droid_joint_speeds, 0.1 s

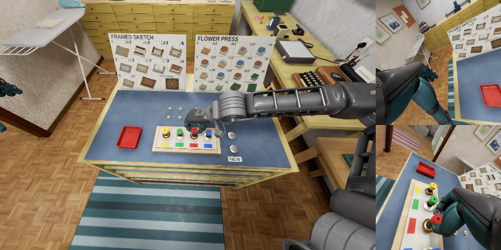R joints 120 64 -123 129 -102 44 -149, 460 -166 955, 0 0 -100, 78 63 0, 19, tips 14 29 124, 23 62 125, 6 64 125, -11 43 56. L joints 99 53 -61 98 75 -98 40, 560 272 1213, 0 0 -100, -100 0 0, 96, tips 15 12 123, 21 -106 124, 4 -106 125, -13 -107 122. Torso joints 521. Base. Head -24 58. Camera 223 -28 1431, 49 -22 -85, -41 -91 0

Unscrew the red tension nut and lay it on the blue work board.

[0.03, -0.04, 0.03, 0.05, -0.31, 0.19, 0.66, 0.96, 0.000, 0.000, 0.000, 0.000, 0.000, 0.000, 0.000, 0.000, 0.000, 0.000, 0.000, 0.000, 0.00, 0.00, 0.00, 0.00, 0.00, 0.00, 0.00, 0.00, 0.000, 0.000, 0.000, 0.000, 0.000, 0.000, 0.000, 0.000, 0.000, 0.000, 0.000, 0.000, 0.000, 0.000, 0.000, 0.00, 0.00, 0.00]
